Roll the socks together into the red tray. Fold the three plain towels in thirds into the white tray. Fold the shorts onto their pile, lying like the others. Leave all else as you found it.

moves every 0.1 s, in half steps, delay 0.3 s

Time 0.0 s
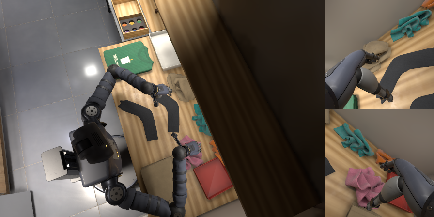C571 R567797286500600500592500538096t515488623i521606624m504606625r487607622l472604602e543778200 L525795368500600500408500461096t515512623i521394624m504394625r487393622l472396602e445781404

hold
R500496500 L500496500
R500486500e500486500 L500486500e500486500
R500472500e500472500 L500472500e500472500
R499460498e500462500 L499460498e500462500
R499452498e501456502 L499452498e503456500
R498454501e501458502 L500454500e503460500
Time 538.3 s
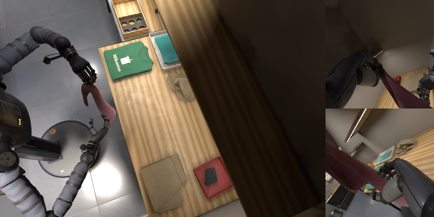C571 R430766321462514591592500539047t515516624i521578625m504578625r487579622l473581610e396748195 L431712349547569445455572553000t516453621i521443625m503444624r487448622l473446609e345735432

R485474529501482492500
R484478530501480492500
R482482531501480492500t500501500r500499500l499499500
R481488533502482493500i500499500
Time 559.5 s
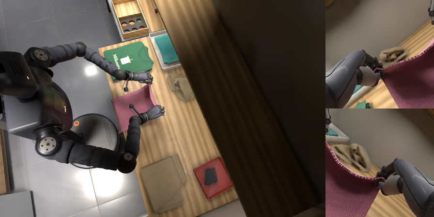C571 R522807349542586527573450546000t516545622i523556626m505555624r487551622l473553609e479731259 L503807400549587507414550488000t517452621i522443625m503444624r487449622l473446609e389771436

L500500500
hold
hold
hold
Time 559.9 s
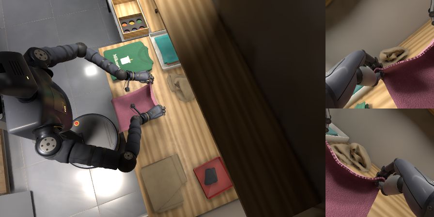C571 R523808349543586527573450546000t516545622i523556626m505555624r487551622l473553609e479732260 L504808400550586507414550488000t517452621i522443625m503444624r487449622l473446609e389771436

hold
R495500497e501494502 L493500498
R488504495 L485504495500498497500
R478506493502498499500 L476508491
R471510488502498496500 L470510487500498497500
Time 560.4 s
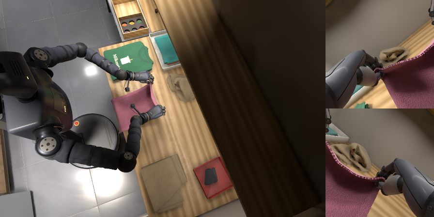C571 R523808349543586527573450546000t516545622i523556626m505555624r487551622l473553609e479732260 L504808400550586507414550488000t517452621i522443625m503444624r487449622l473446609e390771436

R467512486503498495500 L463510485502498496500
R463514485e494516487 L459514483500500494500
R460514485503500497500e494516490 L460514485500500494500
R460514485503500495500e487528479 L460516485500498494500
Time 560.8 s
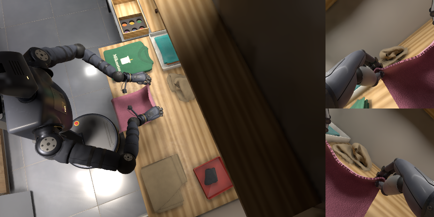C571 R518810347544585528572448546000t516545622i523556626m505555624r487551622l473553609e478733258 L498810398551585508416552487000t517452621i522443625m503444624r487449622l473446609e386774435

R460516485503498495500e482538473 L459516483502498496500
R460516482503500495500 L459516483502500496500e467510499
R459516483503500495500 L459516483500500494500e467508499
R458516486 L460518485500500494500e465512493
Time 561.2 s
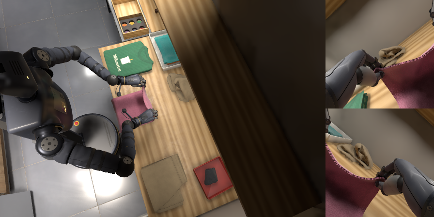C571 R509813344547583530570444545000t516545622i523556626m505555624r487551622l473553609e476738254 L490813395555583509418556487000t517452621i522443625m503444624r487449622l473446609e378778434

R461518486503500497500 L461518486500500494500e465514491
R463520485503500495500 L461520486500500494500
R464524483503500495500 L464524486500500494500
R467528486503500495500 L467526486
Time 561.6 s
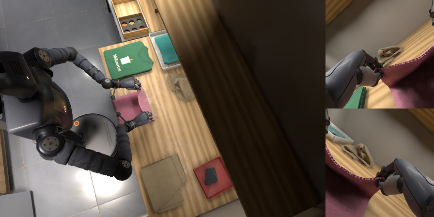C571 R501816341549581532568441544000t516545622i523556626m505555624r487551622l473553609e474743251 L481816391558581510420559487000t517452621i522443625m503444624r487449622l473446609e371780433

R468532488 L468530488502500496500
R470534489503500497500e480536496 L468534488500500494500
R471534488503500497500e475540490 L471536488
R474536488502500496500e476538494 L474536488500500497500
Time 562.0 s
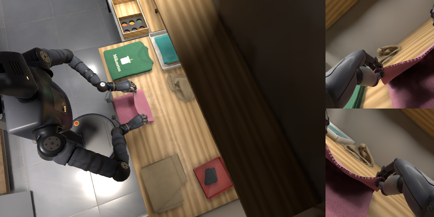C571 R493821337552578534565438543000t516545622i523556626m505555624r487551622l473553609e471749249 L474821388561579510422562488000t517452621i522443625m503444624r487449622l473446609e363783430

R478534490e483530502 L478534490
R481530493e490520506 L482532492
R488524495 L488524495
R490518498 L492516497
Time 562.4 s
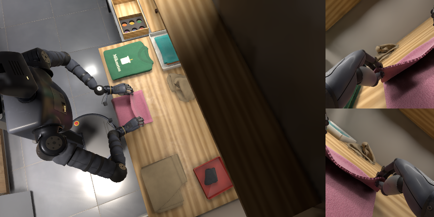C571 R488828335554577535564436542000t516545622i523556626m505555624r487551622l473553609e466757248 L468828386563577510424564488000t517452621i522443625m503444624r487449622l473446609e358785427

L496510498
hold
hold
hold
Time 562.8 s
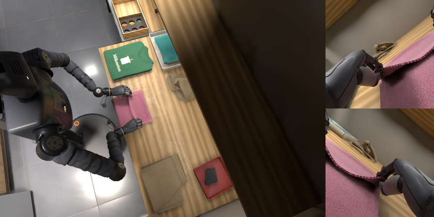C571 R485833334554576535564435542000t516545622i523556626m505555624r487551622l473553609e464761249 L465833385563577510424564488000t517452621i522443625m503444624r487449622l473446609e356787425

R497500497 L497498500
R495500497 L493498498
R492502497 L493500498
R493500498t504534479m500490495 L493500498t504469481
Rt503525486i497482492m500493496r500502500l500501500 Lt502478488i497518493m501507497r500498500l500499500
R500498500t500506497i498494497m500499499r500506500l500506500 L499498498t499497498i498507497m501501499r500494500l499495500
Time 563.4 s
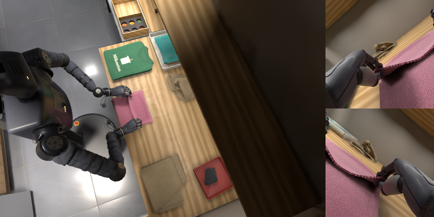C571 R484834334554576535564435542000t516545622i523556626m505555624r487551622l473553609e464761249 L465834384563577510424564488000t517452621i522443625m503444624r487449622l473446609e356787425

R500496500t499491502i499502500m500504501r500508500l499508500 L500496500t499512503i499499500m501496501r500492500l500494500
Rt499489502i500503499r500507500l499507500 L500496500t499514503i500498500m501495501r500493500l500494500
R499496498t500485502i499505499m500507501r500507500l500507500 Lt499517503i500496500m500493501r500494500l500493500
Rt500492501i500504500m500504500r500504500l500504500 L500498500t499509501i500497500m500496500l500496500
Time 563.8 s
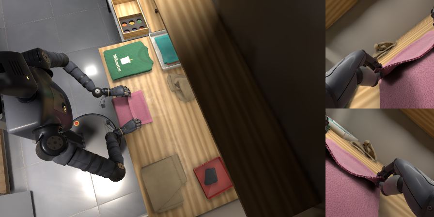C571 R483834333554576535564435542000t516545622i521557626m504555624r487553622l473555609e464761248 L464833384563577510424564488000t516453621i521442626m504445624r487447622l473445609e355787425

R500498500t500494500i500505500m500505500r500505500l500505500 L500496500t500506500i500495500m500495500r500495500l500494500
R498496501t500497500i500504501m500504500r500505500l500504500 Lt500502500
Rt500496500i500505500m500505500r500505500l500505500 L500498500t500503500i500495500m500496500r500495500l500495500
R500498500m500503500 L499496498
